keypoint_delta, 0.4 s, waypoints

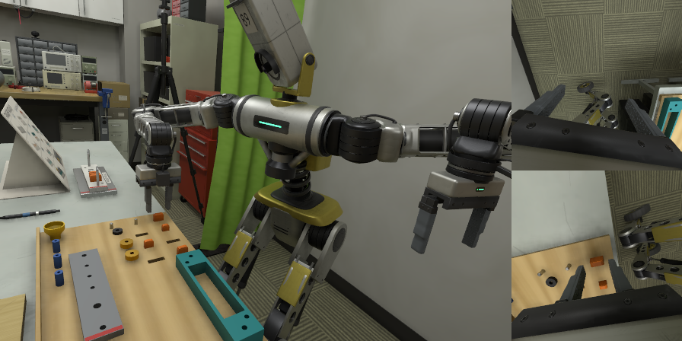R -238 381 781, 0 100 0, 83 0 56, 43. L 354 235 453, 0 100 0, -95 0 -32, 110. Base. Camera 441, 3 30 95, 99 -11 0

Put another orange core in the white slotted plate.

R499525500498501498506500503 L500500500 B500500500
